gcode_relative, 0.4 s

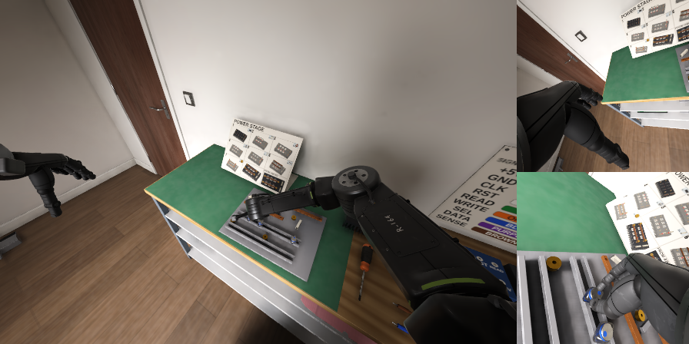R 578 -34 38, 0 0 -100, 100 5 0, 6, tips 13 25 104, 13 51 105, 6 37 54, -8 33 49, -18 33 44. L 425 332 403, 0 0 -100, -100 0 0, 81, tips 13 10 103, 18 -89 104, 3 -90 105, -11 -90 102, -24 -88 86. Base. Camera 138 -9 663, 75 -10 -65, -13 -99 0

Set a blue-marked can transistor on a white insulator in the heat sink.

T1 G91 G1 X-0.8 Y-14.3 Z55.3 A0.0 B0.0 C0.0 S0.0
T1 M100 (middle) 0.0 1.0 -0.6
T1 M100 (ring) 0.1 0.9 -1.1
T1 M100 (little) -0.2 1.0 -0.8
